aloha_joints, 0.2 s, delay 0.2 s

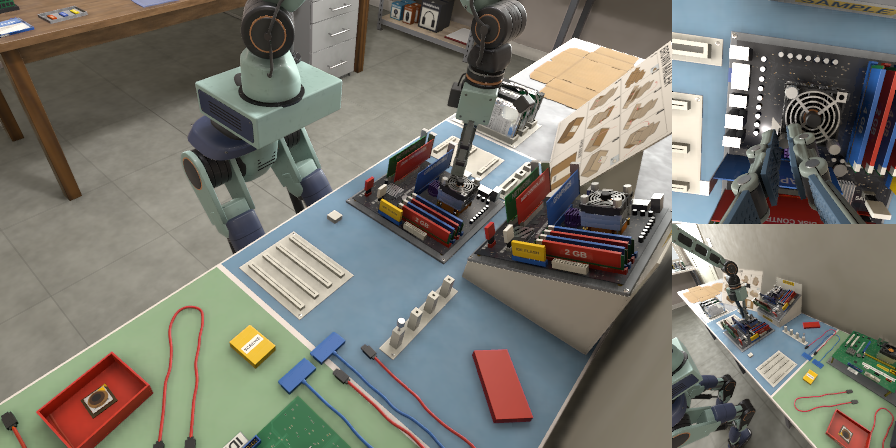R joints -48 29 -38 112 25 47 153, 457 135 96, 1 1 -100, 39 -92 -1, 10. Torso joints 312. Base. Camera 771 -612 630, -47 55 -69, 73 68 5
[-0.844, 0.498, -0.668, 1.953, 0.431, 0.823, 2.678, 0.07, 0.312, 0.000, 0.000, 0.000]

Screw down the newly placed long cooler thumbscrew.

[-0.862, 0.502, -0.689, 1.950, 0.437, 0.831, 2.756, 0.00, 0.312, 0.000, 0.000, 0.000]
